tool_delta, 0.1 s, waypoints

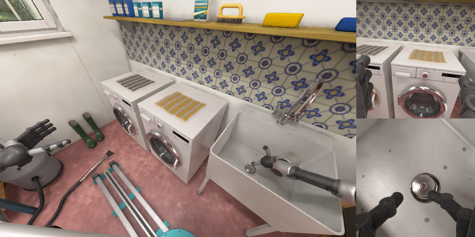R 544 785 389, -9 91 40, 98 2 19, 36, tips 0 -28 145, 23 98 133, 0 26 146, -23 98 133. L -482 365 300, 54 7 84, 84 3 -54, 126, tips 0 76 145, 23 -74 147, 0 -74 147, -23 -74 147. Base. Camera 920, 0 68 73, 100 0 0

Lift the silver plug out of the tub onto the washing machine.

R482510527497496502499t500500500i500504496m500501500r500504496 L500500500 B500500500
